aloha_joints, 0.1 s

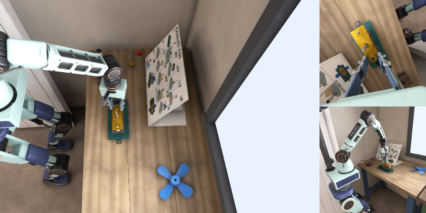R joints 37 38 44 106 146 -50 127, 505 -32 114, 0 0 -100, -97 23 0, 34. Torso joints 356. Base. Camera 568 -545 1058, 12 46 -88, 99 -11 8
[0.649, 0.664, 0.765, 1.855, 2.545, -0.872, 2.213, 0.24, 0.356, 0.000, 0.000, 0.000]

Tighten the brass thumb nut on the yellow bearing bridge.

[0.718, 0.706, 0.863, 1.859, 2.462, -0.904, 1.817, 0.24, 0.356, 0.000, 0.000, 0.000]
